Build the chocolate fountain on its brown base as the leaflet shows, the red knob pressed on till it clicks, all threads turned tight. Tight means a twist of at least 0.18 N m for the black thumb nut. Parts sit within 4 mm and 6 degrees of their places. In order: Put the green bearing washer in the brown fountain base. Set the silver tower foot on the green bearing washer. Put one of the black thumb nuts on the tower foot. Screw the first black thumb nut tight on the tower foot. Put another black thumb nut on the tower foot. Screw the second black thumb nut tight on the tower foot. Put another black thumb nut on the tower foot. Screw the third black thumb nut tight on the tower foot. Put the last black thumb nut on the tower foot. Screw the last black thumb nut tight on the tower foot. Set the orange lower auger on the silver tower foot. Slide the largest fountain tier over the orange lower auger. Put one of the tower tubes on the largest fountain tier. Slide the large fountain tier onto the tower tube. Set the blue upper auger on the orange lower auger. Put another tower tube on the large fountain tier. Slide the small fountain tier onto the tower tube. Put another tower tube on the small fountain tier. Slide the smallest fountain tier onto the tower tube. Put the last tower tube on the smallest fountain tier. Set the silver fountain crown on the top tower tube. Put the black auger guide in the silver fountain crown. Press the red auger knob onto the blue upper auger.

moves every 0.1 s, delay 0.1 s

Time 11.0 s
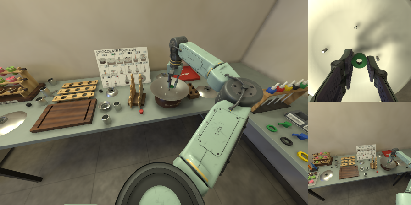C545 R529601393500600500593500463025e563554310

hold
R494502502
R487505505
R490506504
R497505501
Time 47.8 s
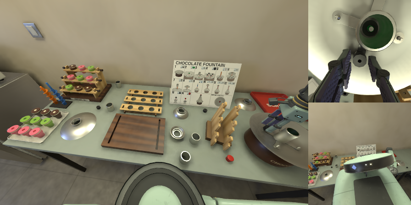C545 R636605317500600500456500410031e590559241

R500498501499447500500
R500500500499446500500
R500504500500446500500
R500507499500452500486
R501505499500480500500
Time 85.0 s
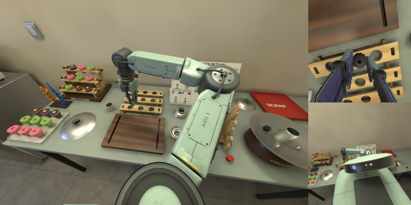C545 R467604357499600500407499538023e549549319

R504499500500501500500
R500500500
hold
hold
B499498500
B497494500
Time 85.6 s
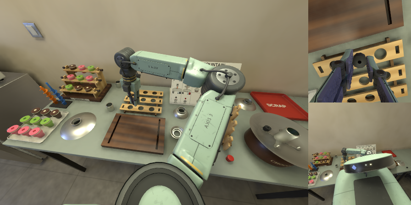C545 R470604357500600500408500539023e551548317

B495489500
B494484500
B492480500
R500500500 B490476500
B488472500
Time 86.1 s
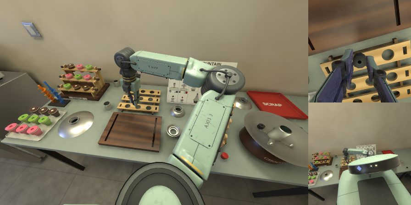C545 R470604357500600500408500539023e551548317

B487469500
B486466500
B485463500
B484461500
B483460500
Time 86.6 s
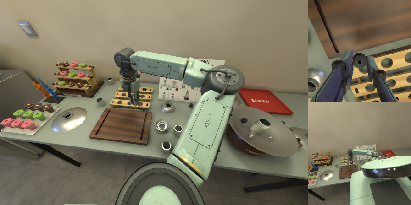C545 R470604357500600500408500539023e552548317

B483459500
B482457500
B482456500
B482457500
B482457500
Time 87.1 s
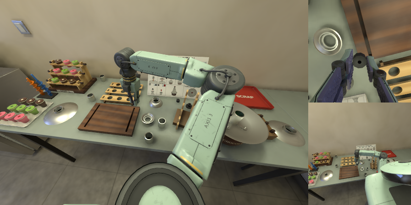C545 R470604357500600500408500539023e551548318

B483459500
B484460500
B484462500
B485465500
B486467500
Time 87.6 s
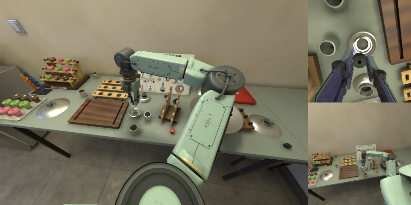C545 R470604357500600500408500539023e553548316

B488470500
B489473500
B490477500
B492482500
B494486500
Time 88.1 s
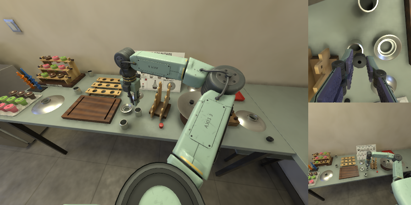C545 R470604357500600500408500539023e551548317

B497491500
B498495500
hold
hold
hold
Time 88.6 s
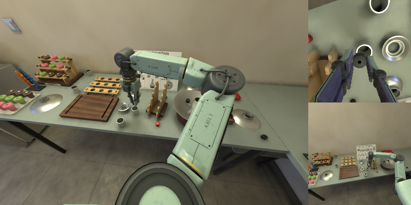C545 R470604357500600500408500539023e551548317

hold
hold
R511496498
R524492496
R537488493501500500500
R544486492501500499500
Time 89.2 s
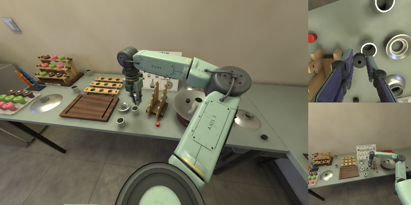C545 R475602356500600500408500539023e555548314

R548485492501500499500
R550485491501499499500
R551485491501498499500
R551487492500497499500e525507467
R551489492
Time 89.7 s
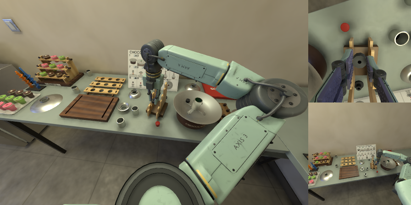C545 R499595352501600503408499538023e572547295

R552491491499498500500
R552495490
R552501489499500500500e516503462
R545513488498504500500e512498462
R537521487498506500500e510503468
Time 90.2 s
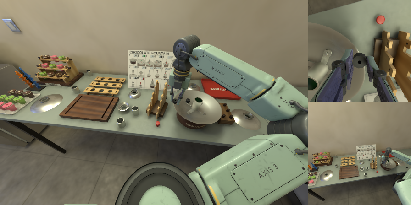C545 R527590347500600503406499535023e584551276

R525521489498506500500
R514517492499504500500
R506511496
hold
hold
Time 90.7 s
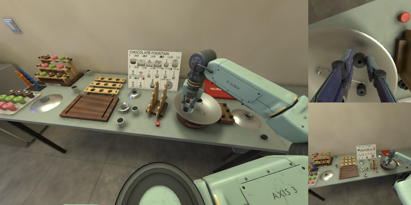C545 R542600342500600500410500543023e588554265

hold
hold
R508501502
R515503505
R517504506500501500500
R515504505
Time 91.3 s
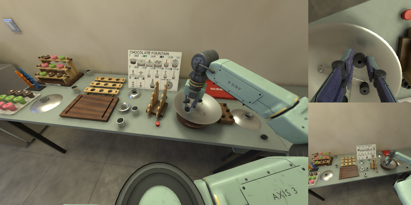C545 R544601342500600500410500543023e588555264

R509504503
R504504501
R501505500
R500506499
R499506500
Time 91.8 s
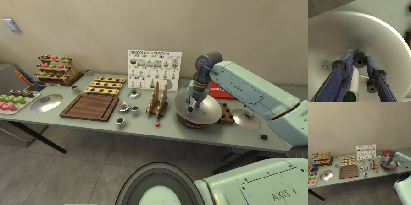C545 R550603344500600500410500543023e588556264

R500505500
R500503500
hold
hold
R500501500500511500500
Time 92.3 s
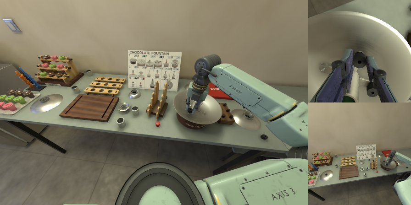C545 R549605344500600500410500543023e589557264

R501501500500524500500
R501500500500538500500
R501500500500549500500
R501501500500554500500
R501501500500555500500e495484496
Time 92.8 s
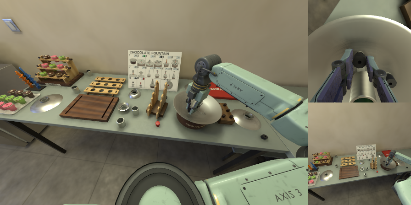C545 R549605344500600500444500583023e587552262

R501501500500556500500e496488497
R501500500500555500500e500499499
R501500500500555500500
R501501500500550500510e496488498
R500500499500522500508
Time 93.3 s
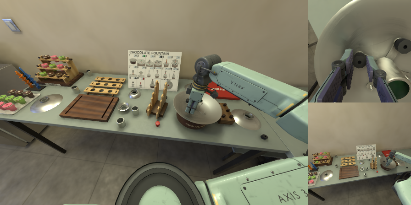C545 R549605344500600500550500587023e586547261

R500500499500489500500
R500497500500463500500
R500494501500449500500
R500497500500443500500e506521505
R501503500500443499500
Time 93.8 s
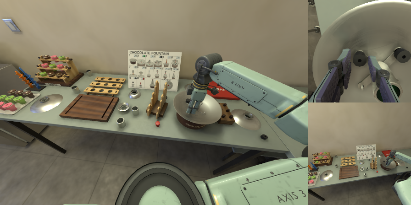C545 R549604344500600500516500599031e587549262

R500504500500442499500
R499503500500442500500
R500502500500442500500e502511503
R501501500500449500486e500499499
R500500500500478500500
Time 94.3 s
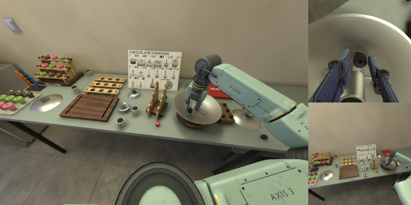C545 R550605344500600500414500552031e589559264

R500499500500511500500
R500500500500537500500
R501500500500552500500
R501500500500558500500
R501500500500559500492
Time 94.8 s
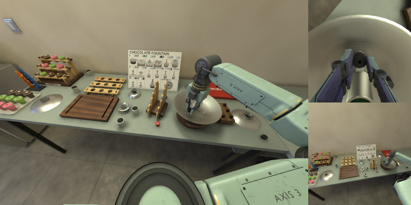C545 R549605344500600501437499578023e588553262

R500500500500559500500e496487498
R500500500500557500500e499497500
R500500500499559500500
R500500499500552500510e494486499
R500500499500523500508
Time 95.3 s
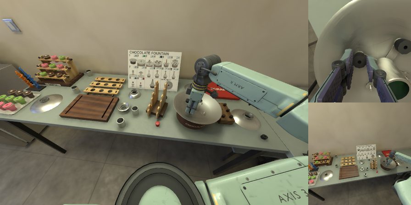C545 R549605344500600500549500587023e586546261

R500499499500489500500
R500496500500463500500
R500495501500448500500
R500498501499442500500
R500503500500441500500
